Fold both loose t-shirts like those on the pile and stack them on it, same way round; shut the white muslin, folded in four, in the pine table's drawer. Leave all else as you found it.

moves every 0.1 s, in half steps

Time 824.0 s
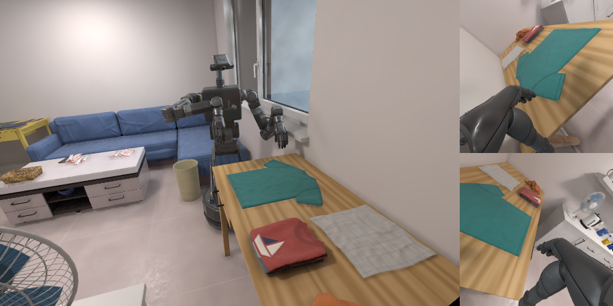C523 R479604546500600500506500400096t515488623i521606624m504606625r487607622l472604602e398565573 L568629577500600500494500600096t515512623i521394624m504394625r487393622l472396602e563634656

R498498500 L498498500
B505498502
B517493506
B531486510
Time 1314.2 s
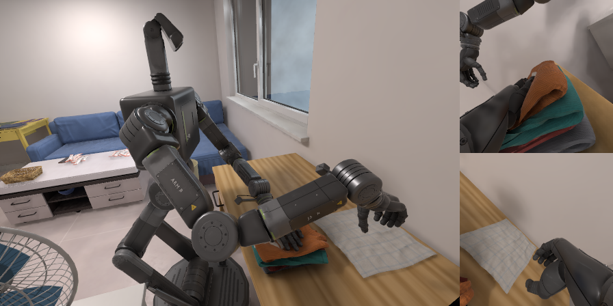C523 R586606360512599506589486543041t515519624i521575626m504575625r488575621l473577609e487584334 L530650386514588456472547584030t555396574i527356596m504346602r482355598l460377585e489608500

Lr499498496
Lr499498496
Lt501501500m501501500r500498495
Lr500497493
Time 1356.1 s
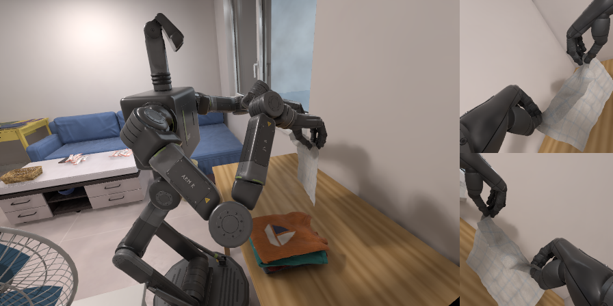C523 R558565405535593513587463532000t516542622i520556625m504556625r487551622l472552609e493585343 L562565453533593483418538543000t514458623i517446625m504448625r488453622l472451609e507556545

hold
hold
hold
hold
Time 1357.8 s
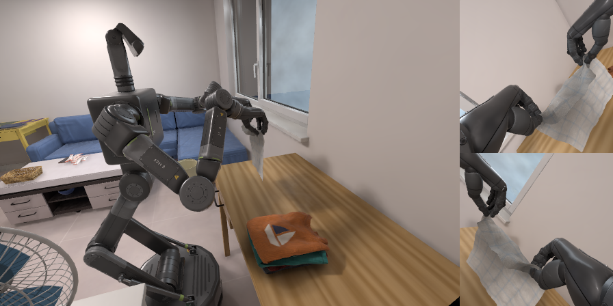C523 R518565450532593520578463550000t516542622i520556625m504556625r487551622l472552609e470585373 L511565498536593489411538525000t515458623i517446625m504448625r488453622l472451609e444556575

B448522535
B456520530
B462517526
B472513520
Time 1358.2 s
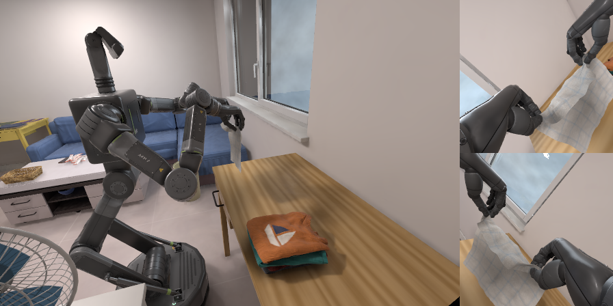C523 R498564466530593522573463557000t516542622i520556625m504556625r487551622l472552609e456585387 L487565514537592493409538517000t515458623i517446625m504448625r488453622l472451609e411556584

B483508512
hold
hold
hold
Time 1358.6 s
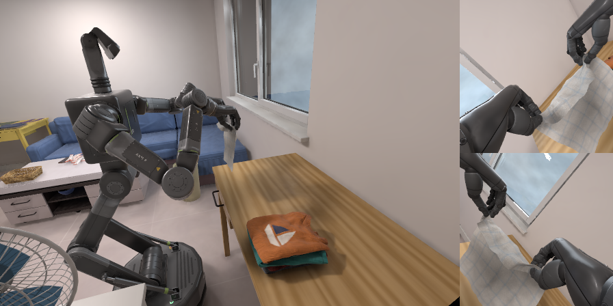C523 R496565468530593523573463557000t516542622i520556625m504556625r487551622l472552609e452585389 L484565515537593493409538516000t515458623i517446625m504448625r488453622l472451609e404556586

hold
hold
hold
hold
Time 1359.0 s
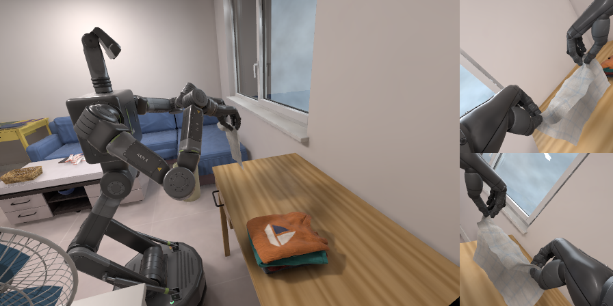C523 R495564468530593523573463558000t516542622i520556625m504556625r487551622l472552609e453585389 L483565515537592493409538516000t515458623i517446625m504448625r488453622l472451609e404556586

hold
hold
hold
hold
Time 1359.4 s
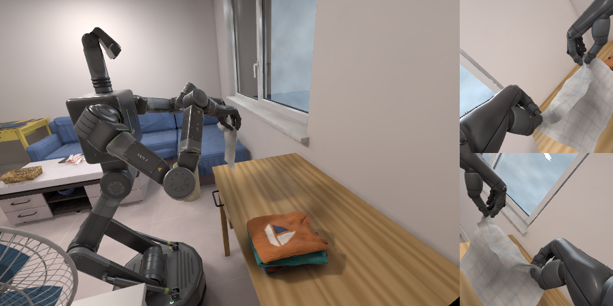C523 R496565468529593523573463557000t516542622i520556625m504556625r487551622l472552609e453585389 L484565515537593493409538516000t515458623i517446625m504448625r488453622l472451609e404556586

hold
hold
hold
hold
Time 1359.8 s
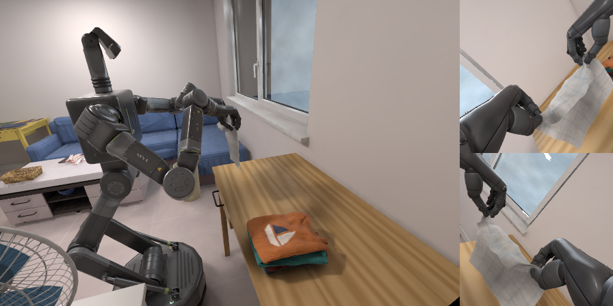C523 R495565468530593523573463557000t516542622i520556625m504556625r487551622l472552609e453585389 L484565515537593493409538516000t515458623i517446625m504448625r488453622l472451609e404556586

hold
hold
hold
hold
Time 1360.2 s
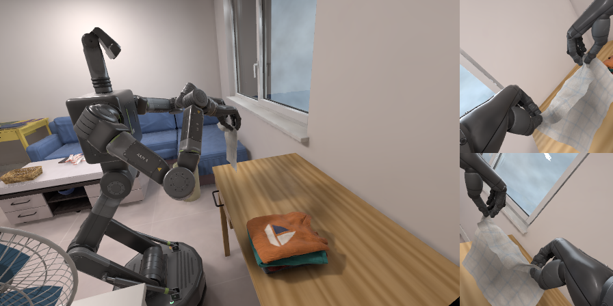C523 R496565468530593523573463557000t516542622i520556625m504556625r487551622l472552609e453585389 L484565515537593493409538516000t515458623i517446625m504448625r488453622l472451609e404556586

hold
R495502507 L495500507
R492506515 L492502515
R490510524498500502500 L490502524500500502500
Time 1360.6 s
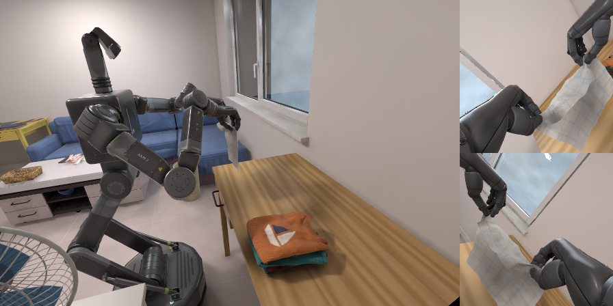C523 R495566470529593523573463558000t516542622i520556625m504556625r487551622l472552609e453585390 L483565518537593493409538516000t515458623i517446625m504448625r488453622l472451609e402556587

R488510526 L488504526
R488512528 L488506528500500502500
R487514531 L488508528500500502500
R487516531498500502500 L487506531501500504500
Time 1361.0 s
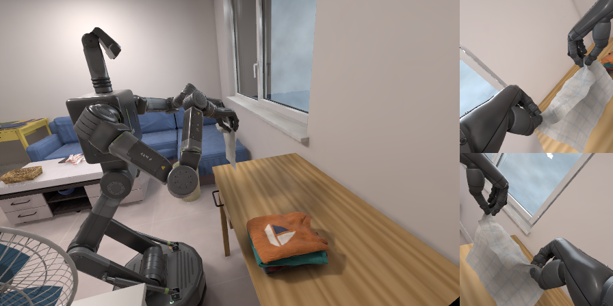C523 R493569477528593522573464558000t516542622i520556625m504556625r487551622l472552609e453587395 L481567524535593493408536516000t515458623i517446625m504448625r488453622l472451609e396555590

R487518532 L487508532
R487520534498500502500 L487512532503500504500
R485522535498500502500 L485514535
R485524535498500502500 L485514535501500504500
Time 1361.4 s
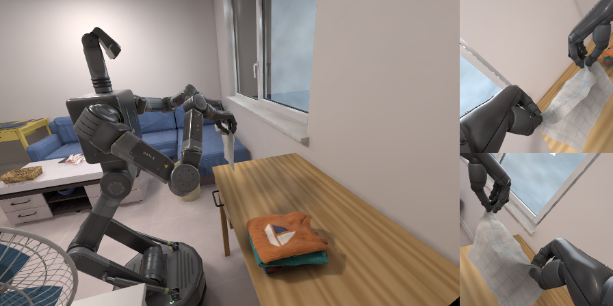C523 R490574484526594520574467558000t516542622i520556625m504556625r487551622l472552609e453588401 L479570531533594494407534516000t515458623i517446625m504448625r488453622l472451609e390555594

R485524535498500502500 L485514533501500504500
R485524535498500502500 L487516532501500504500
R485526533499500504500 L487516532501500504500
R487526532499502504500 L489518532501500504500
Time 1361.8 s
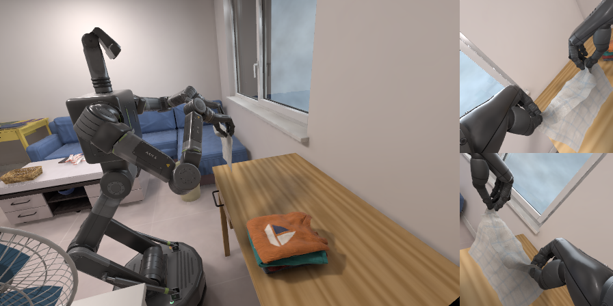C523 R487579492524595519575469559000t516542622i520556625m504556625r487551622l472552609e452590406 L476574538530595494406531516000t515458623i517446625m504448625r488453622l472451609e382554596

R487528532498502502500 L489520530501500504500
R487530531496500503500 L489522530501500506500
R488530528496500503500e502498514 L486522529
R488528528499502504500e511488506 L488524528503500504500
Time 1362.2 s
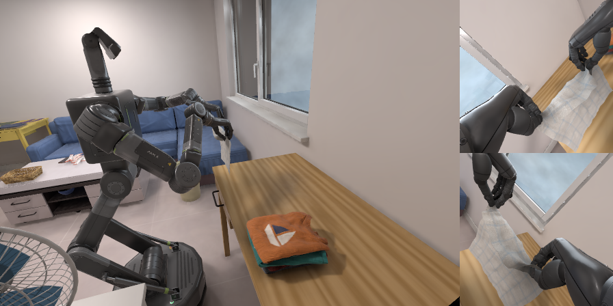C523 R485586498522596517576472559000t516542622i520556625m504556625r487551622l472552609e451592411 L474579545527596495405528517000t515458623i517446625m504448625r488453622l472451609e376553598

R490528528499502504500e508492511 L490522526503500504500
R490528526 L490524524501500506500
R490528524498502502500 L489524522501500506500
R491526522496502503500 L489524522501500504500
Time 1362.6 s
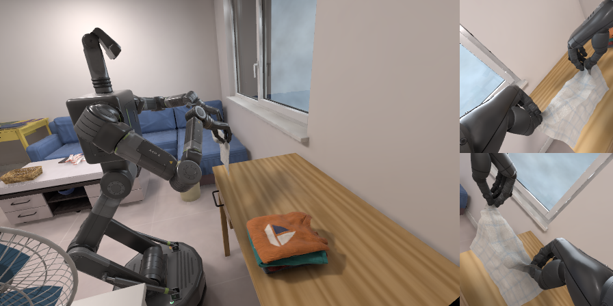C523 R483592504520597515578475558000t516542622i520556625m504556625r487551622l472552609e451592414 L472584550524597496404524517000t515457623i517446625m504448625r488453622l472451609e371552598

R491526520497502505500 L491522520501500504500
R493524517 L493522517
R492524515498502502500 L494520515501500504500
R492520513498502502500 L494518511
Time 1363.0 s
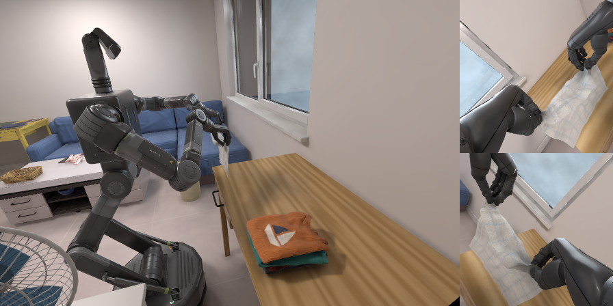C523 R482597508518598513579478558000t516542622i520556625m504556625r487551622l472552609e449593417 L470589554521598496404522517000t515457623i517446625m504448625r488453622l472451609e368552599

R494516511 L493514509502500502500
R497508507 L497508505502500502500
R498502500500500500500
L500498498
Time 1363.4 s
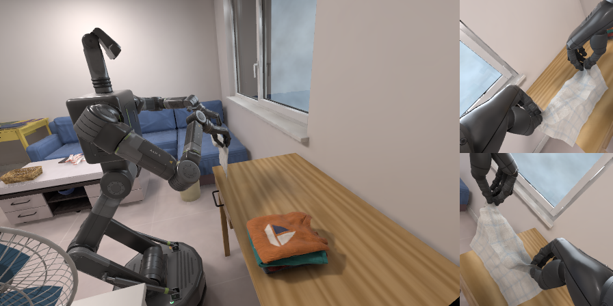C523 R481599509517598512579479557000t516542622i520556625m504556625r487551622l472552609e448594419 L470591556520598496404521517000t515457623i517446625m504448625r488453622l472451609e368552599

hold
hold
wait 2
R502498498 L499498496
hold
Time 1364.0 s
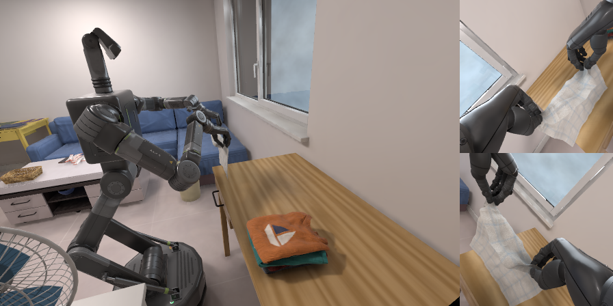C523 R481599509517598512579479557000t516542622i520556625m504556625r487551622l472552609e448594419 L470591556521598497404521517000t515457623i517446625m504448625r488453622l472451609e367552599

hold
hold
R500506498 L502502498
R502514500500500502500 L504508497
R504520499498500502500 L504512499
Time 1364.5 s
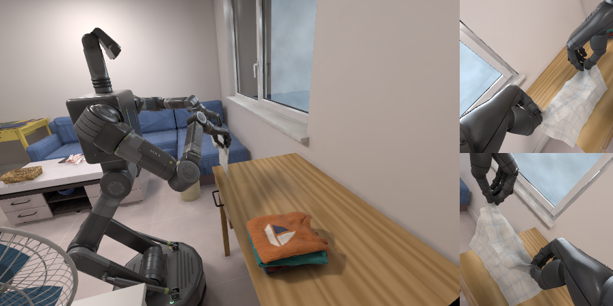C523 R482601510517598512579479557000t516542622i520556625m504556625r487551622l472552609e448594419 L470592556520598497404521517000t515457623i517446625m504448625r488453622l472451609e368552599

R506522499 L506514499500500502500
R506522501 L506514499
R508524501 L508514499500500502500
R508520501500500502500 L510514500e510500498
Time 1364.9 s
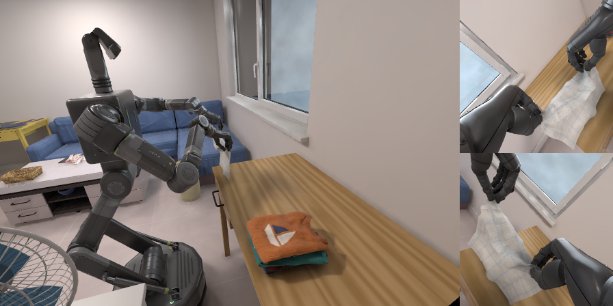C523 R483606510516598511579480557000t516542622i520556625m504556625r487551622l472552609e447596418 L472595556519598497403520517000t515457623i517446625m504448625r488453622l472451609e369554598

R510520500 L512516500500500502500
R514518502498500502500 L514516502
R517520503 L516516501500500502500
R521516505498500502500 L519516503
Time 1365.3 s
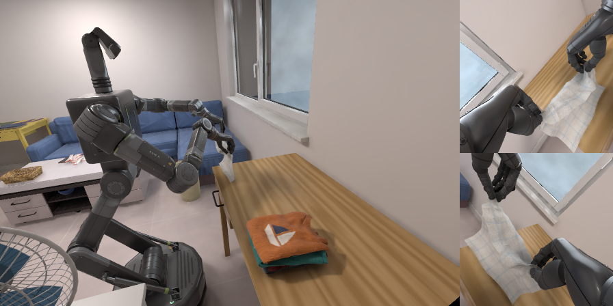C523 R486610511515598511580482558000t516542622i520556625m504556625r487551622l472552609e446596418 L475599557518598496403518517000t515457623i517446625m504448625r488453622l472451609e372555598

R523516504 L521514503503500504500
R523516502498500502500 L523514504
R523518502 L525514504501500504500
R525516502498500502500 L523518504
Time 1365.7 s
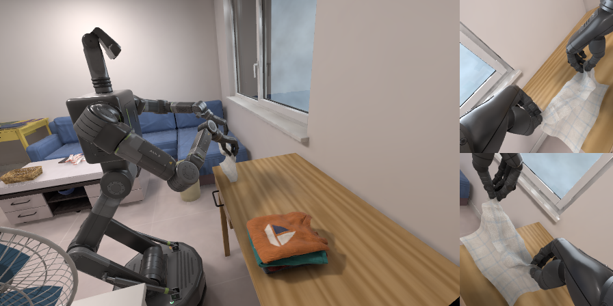C523 R491614512513599509580484558000t516542622i520556625m504556625r487551622l472552609e447595420 L480603558516599497403516518000t515457623i517446625m504448625r488453622l472451609e377557596

R525518504 L523518502500500502500
R523518504498500502500 L523518504502500502500
R523518504498500502500 L525518504503500504500
R525518504 L525518504
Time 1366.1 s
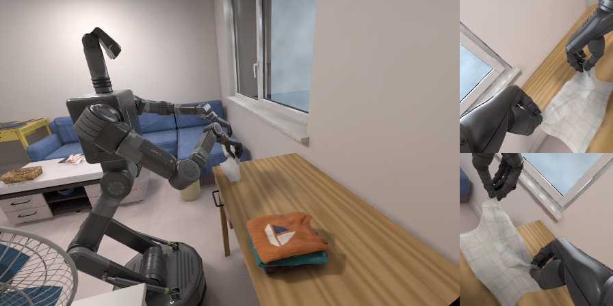C523 R496619513511599508580486558000t516542622i520556625m504556625r487551622l472552609e448594422 L485607559514599498403514518000t515457623i517446625m504448625r488453622l472451609e382560595

R527518504498500502500 L527518504500498502500
R525520504 L525518504500498502500
R525520504498500502500e508488513 L525518504501500504500
R523520504e508488513 L523520502
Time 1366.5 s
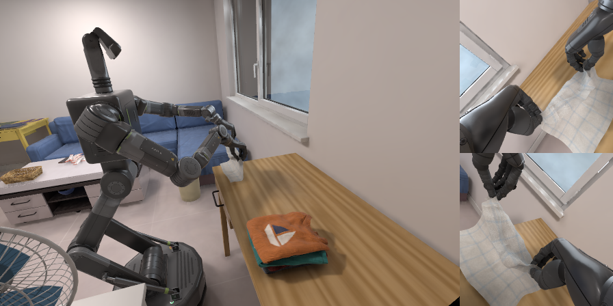C523 R501623515509599507580489559000t516542622i520556625m504556625r487551622l472552609e449592424 L490612560511599498402511517000t515457623i517446625m504448625r488453622l472451609e387562592

R523520504498500502500 L523522504500500502500
R521524505498500502500 L523524502503500504500
R523528502498500502500 L523524502
R523530502499500504500 L523526502501500504500
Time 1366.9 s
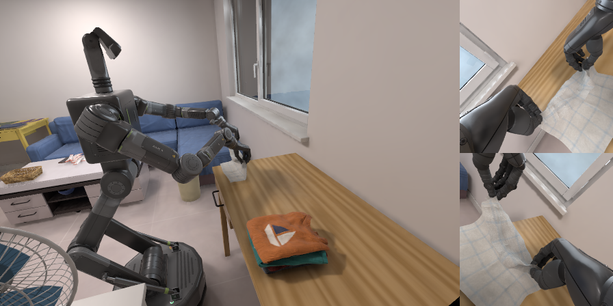C523 R506629516507600505580491559000t516542622i520556625m504556625r487551622l472552609e449590427 L495617562509600499402509518000t515457623i517446625m504448625r488453622l472451609e392565589

R523528502499500504500 L523528504501500504500
R521526505498500502500 L521528503501500504500
R517524503498500502500e507484519 L516526501
R510520500e510482513 L510522500502500502500
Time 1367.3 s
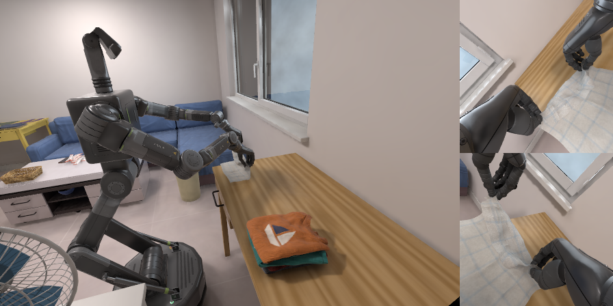C523 R511635517505600504581494559000t516542622i520556625m504556625r487551622l472552609e450588432 L500623563506600498402506518000t515457623i517446625m504448625r488453622l472451609e397567586

R508514499e509486507 L506518501
R500508498e505494503 L498512498
R495504497 L489510496
R489500496500498498500 L479506493500502500500
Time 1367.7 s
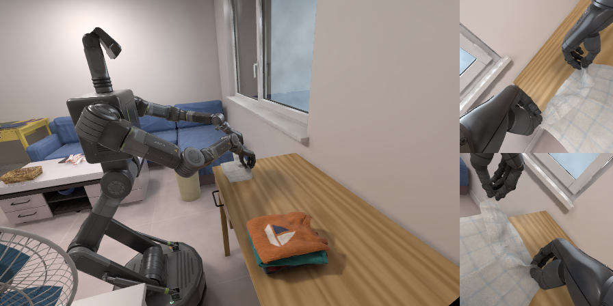C523 R512637517504600504581494559000t516542622i520556625m504556625r487551622l472552609e451586432 L500627563506600499402506518000t515457623i517446625m504448625r488453622l472451609e398568585

R485502494 L470508491500502498500
R483502493502498498500 L466508491500502498500
R483500493502496500500 L466506491500504498500
R485500494 L468506489
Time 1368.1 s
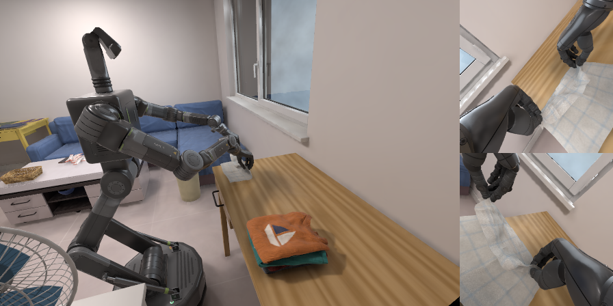C523 R509638516505600504579493560000t516542622i520556625m504556625r487551622l472552609e450588429 L494629561507600499402507520000t515457623i517446625m504448625r488453622l472451609e392569588

R487502494500498500500 L470506491500504500500
R487504494500498500500 L472510490
R487504494500496500500 L475514494
R489504496 L478516491500502502500
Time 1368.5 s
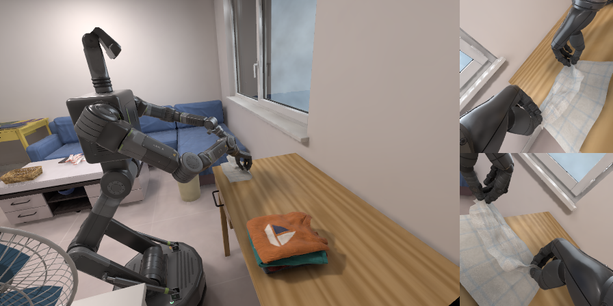C523 R506639516505600504578493562000t516542622i520556625m504556625r487551622l472552609e450590427 L488631560507600499403507521000t515457623i517446625m504448625r488453622l472451609e388569589

R489504498500498500500 L479516493500504502500
R489506498498498502500 L481516493
R489506496 L481518495500502502500
R491506495498498502500 L483518495500502502500
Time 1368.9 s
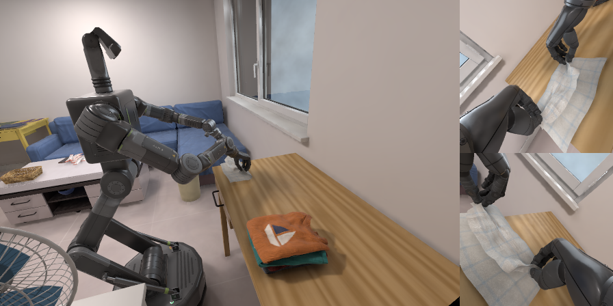C523 R504641515504600503577494563000t516542622i520556625m504556625r487551622l472552609e449591427 L484635559506600499403506523000t515457623i517446625m504448625r488453622l472451609e386570589

R491506495 L485516494500502502500
R493506497500498500500 L487514494500502502500e498498502
R493506497500498500500 L487516494500504502500
R493504497498498502500 L489514496
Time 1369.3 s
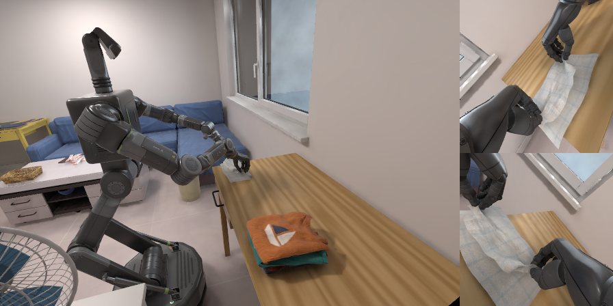C523 R503642515504600503576495564000t516542622i520556625m504556625r487551622l472552609e449592426 L481639558504600498403504525000t515457623i517446625m504448625r488453622l472451609e385571590

R493504497498498502500 L491512497502502502500
R493504497498498502500 L491512497502502502500
R493504495 L491512495501502504500
R495504497 L493512495501502504500
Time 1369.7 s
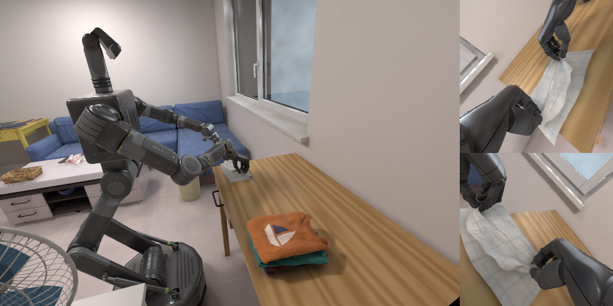C523 R502644515502600502576497565000t516542622i520556625m504556625r487551622l472552609e448592426 L480642558503600499404503527000t515457623i517446625m504448625r488453622l472451609e385571589

R495504497498500502500 L495510497
hold
hold
hold
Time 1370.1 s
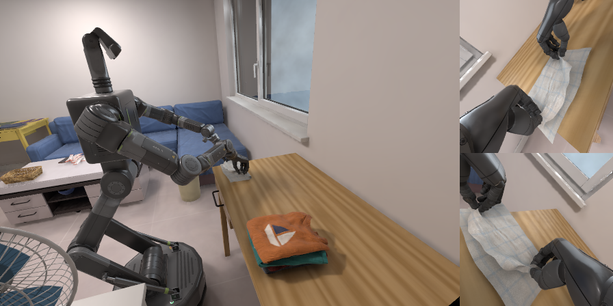C523 R501645515501600501576499565000t516542622i520556625m504556625r487551622l472552609e448592427 L479644558502600499404502527000t515457623i517446625m504448625r488453622l472451609e385572589

R497500496500498500500 L495500497
R497502494 L495502497
R495506493500496500500 L493504497500502502500
R495506493500496500500 L494506499
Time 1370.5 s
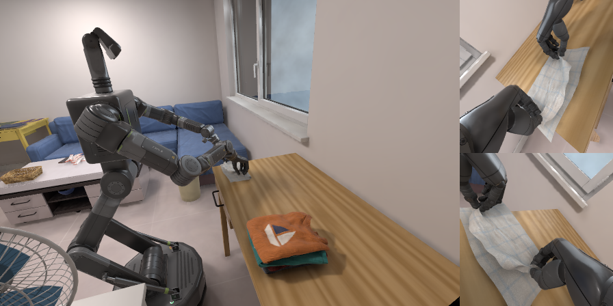C523 R501646514501600501574499567000t516542622i520556625m504556625r487551622l472552609e448592426 L479645558501600499404501528000t515457623i517446625m504448625r488453622l472451609e385572589

R495508493498496500500 L494506499
R497508492498496500500 L493508497
R497508492500496500500 L496506499502500502500
R497506492500496500500 L496504499
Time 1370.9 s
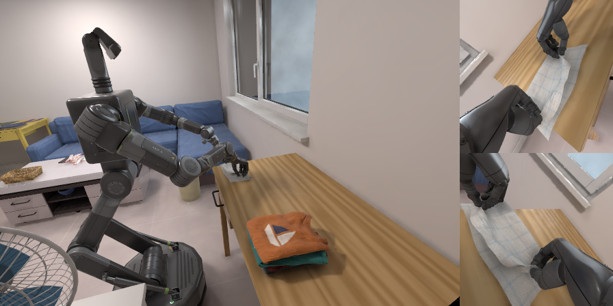C523 R500648513501600500572499569000t516542622i520556625m504556625r487551622l472552609e448593425 L478647557500600500404500528000t515457623i517446626m504448625r488453622l472451609e385573589

hold
hold
R499498496
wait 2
L498498498
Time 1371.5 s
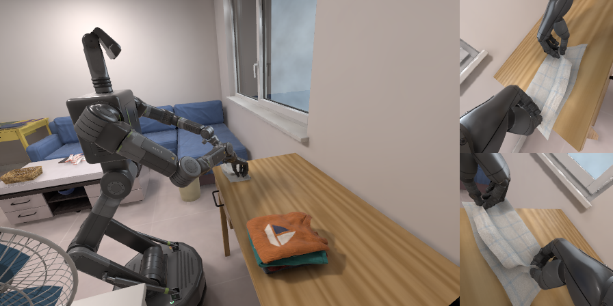C523 R500648513500600500572500570000t516542622i520556625m504556625r487551622l472552609e448593425 L478647557500600500404500528000t515457623i517446626m504448625r488453622l472451609e385573589

hold
hold
R497498494
R495498493t502517492i500490496m500496498r500504501l499505501 L496498501t503481491i503515494m501504498r499497500l499497500
R493498493t500495500i500507500m500511500r499514502l498518502 L494498501t501499498i503501498m500493500r499486501l497489501
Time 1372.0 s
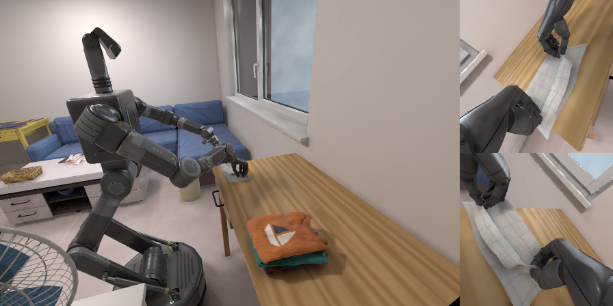C523 R499648512500600500572500569000t516542622i521556625m504556625r487552622l472553610e448593424 L477647558500600500404500528000t515457623i518446626m504448625r488452622l472450609e385573589

R493498493t499473503i500523501m500518501r500526501l499528501 Lt500517502i502488500m500487500r499475502l499478501
R493496493t499466503m500524501r500528500 L494496499t499522502i501483499m500482500r500482500l501482500
R493496495i500521500m500517500r501518498l501514499 Lt500523502i501482500m500485501r501492499l502488499
R493498495t500487499m500511499r501509498l502509498 L495496497t500511500i501491500r501495498l502493499
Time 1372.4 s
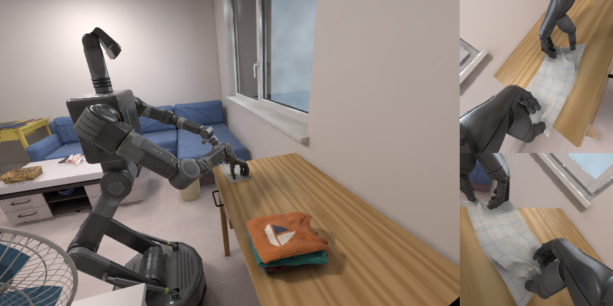C523 R498648511501600500572500569051t515513625i521579626m504579626r487580623l471580611e447594423 L476647558500600500404500528030t515476624i521430625m504431625r487431622l472430610e384572589

R493498495t500497499r500504499 L495498497t500503500m500497500
R495498493i500501500m500502500 L496498499
R495496493 L496498499i500501500r500499500
R493498493 L496498499t500499500
